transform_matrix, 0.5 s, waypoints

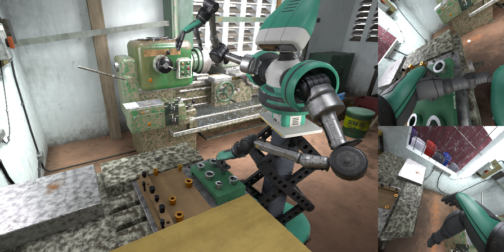R 455 -202 586, 0 0 -100, 100 0 0, 96, tips 15 -12 123, 21 106 124, 4 106 125, -13 107 122, -28 104 102. L 322 131 63, 0 0 -100, -71 71 0, 13, tips 113 -5 70, 20 -32 97, 5 -34 96, -9 -33 97, -21 -38 54. Base. Camera 581 959 683, -9 -90 -42, -99 10 -1
right matrix: -0.001 1.000 0.004 0.455 1.000 0.001 0.002 -0.202 0.002 0.004 -1.000 0.586; gripper: 0.096; thumb: 0.015 -0.012 0.123; index: 0.021 0.106 0.124; middle: 0.004 0.106 0.125; ring: -0.013 0.107 0.122; little: -0.028 0.104 0.102
left matrix: -0.708 -0.706 0.002 0.322 -0.706 0.708 -0.002 0.131 0.000 -0.003 -1.000 0.063; gripper: 0.013; thumb: 0.113 -0.005 0.070; index: 0.020 -0.032 0.097; middle: 0.005 -0.034 0.096; ring: -0.009 -0.033 0.097; little: -0.021 -0.038 0.054
base: 0.000 0.000 0.000

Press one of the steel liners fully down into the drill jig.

right matrix: -0.001 1.000 0.003 0.456 1.000 0.001 0.002 -0.202 0.002 0.003 -1.000 0.586
left matrix: -0.708 -0.706 0.002 0.321 -0.706 0.708 -0.002 0.131 0.000 -0.003 -1.000 0.032; gripper: 0.008; thumb: 0.119 -0.011 0.057; index: 0.019 -0.033 0.101; middle: 0.006 -0.036 0.099; ring: -0.010 -0.037 0.100; little: -0.021 -0.037 0.054
